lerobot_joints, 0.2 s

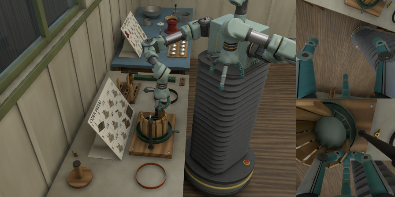R joints 76 26 -88 97 -138 106 24, 498 -99 884, 2 -1 -100, -97 -24 -2, 4, tips 0 -13 146, 6 6 145, -6 6 144. L joints 127 47 -96 111 -103 126 -69, 398 232 1211, 0 0 -100, 0 -100 0, 142, tips 0 82 147, 71 -41 147, -71 -41 147. Torso joints 396. Base. Camera 1344 901 1926, -48 -64 -60, -79 62 -2
{"right_j1.pos": 76.2, "right_j2.pos": 26.1, "right_j3.pos": -87.8, "right_j4.pos": 97.2, "right_j5.pos": -137.9, "right_j6.pos": 106.3, "right_j7.pos": 23.7, "right_grip.pos": 3, "right_thumb_x.pos": 0.0, "right_thumb_y.pos": -12.7, "right_thumb_z.pos": 146.2, "right_index_x.pos": 5.7, "right_index_y.pos": 6.3, "right_index_z.pos": 145.0, "right_middle_x.pos": -5.8, "right_middle_y.pos": 6.3, "right_middle_z.pos": 143.8, "left_j1.pos": 127.1, "left_j2.pos": 47.4, "left_j3.pos": -95.7, "left_j4.pos": 110.8, "left_j5.pos": -103.4, "left_j6.pos": 126.2, "left_j7.pos": -69.4, "left_grip.pos": 100, "left_thumb_x.pos": 0.0, "left_thumb_y.pos": 82.0, "left_thumb_z.pos": 146.6, "left_index_x.pos": 71.1, "left_index_y.pos": -41.0, "left_index_z.pos": 146.5, "left_middle_x.pos": -71.1, "left_middle_y.pos": -41.0, "left_middle_z.pos": 146.5, "t1.pos": 396.2, "forward.pos": 0.0, "left.pos": 0.0, "turn_left.pos": 0.0}

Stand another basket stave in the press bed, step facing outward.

{"right_j1.pos": 76.4, "right_j2.pos": 26.2, "right_j3.pos": -87.8, "right_j4.pos": 97.2, "right_j5.pos": -137.7, "right_j6.pos": 106.5, "right_j7.pos": 23.6, "right_grip.pos": 5, "right_thumb_x.pos": 0.0, "right_thumb_y.pos": -14.7, "right_thumb_z.pos": 146.2, "right_index_x.pos": 7.7, "right_index_y.pos": 7.2, "right_index_z.pos": 145.0, "right_middle_x.pos": -7.8, "right_middle_y.pos": 7.3, "right_middle_z.pos": 143.8, "left_j1.pos": 127.1, "left_j2.pos": 47.4, "left_j3.pos": -95.7, "left_j4.pos": 110.8, "left_j5.pos": -103.4, "left_j6.pos": 126.2, "left_j7.pos": -69.4, "left_grip.pos": 100, "left_thumb_x.pos": 0.0, "left_thumb_y.pos": 82.0, "left_thumb_z.pos": 146.6, "left_index_x.pos": 71.1, "left_index_y.pos": -41.0, "left_index_z.pos": 146.5, "left_middle_x.pos": -71.1, "left_middle_y.pos": -41.0, "left_middle_z.pos": 146.5, "t1.pos": 396.1, "forward.pos": 0.0, "left.pos": 0.0, "turn_left.pos": 0.0}
